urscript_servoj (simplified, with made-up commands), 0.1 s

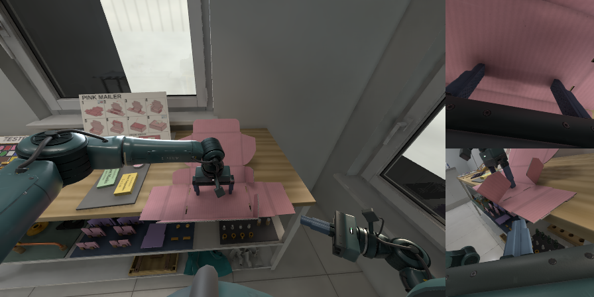R joints -28 23 30 114 -71 71 -79, 340 -284 758, 58 79 -18, 80 -59 0, 0. L joints 91 11 -104 87 -97 74 -105, 480 -9 756, 15 -1 -99, 4 100 0, 110. Torso joints 260. Base. Camera 115 -8 1205, 82 -7 -57, -9 -100 0
right: servoj([-0.4853, 0.3937, 0.5257, 1.9852, -1.2447, 1.2420, -1.3773])
right: rq_move(255)
left: servoj([1.5822, 0.1931, -1.8192, 1.5147, -1.6897, 1.2844, -1.8304])
left: rq_move(1)
set_torso([0.260])
set_base([0.000, 0.000, 0.0000])

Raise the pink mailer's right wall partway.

right: servoj([-0.4407, 0.2786, 0.4788, 1.8646, -1.2468, 1.1938, -1.5243])
left: servoj([1.5696, 0.1954, -1.8282, 1.5166, -1.6977, 1.2715, -1.8313])
left: rq_move(0)
set_base([0.000, 0.000, 0.0001])
